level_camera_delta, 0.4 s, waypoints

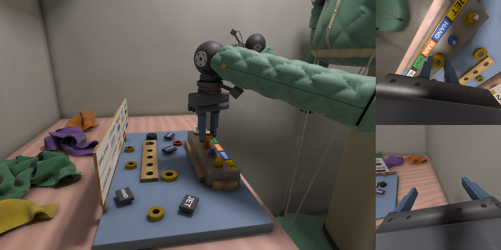R 115 22 1061, -91 37 18, 5 -34 94, 110. L 60 214 574, 0 100 0, -83 0 -55, 29. Camera 322, 0 31 95, 100 -1 0

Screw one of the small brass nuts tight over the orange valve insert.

R500500500 L500524500500500500494
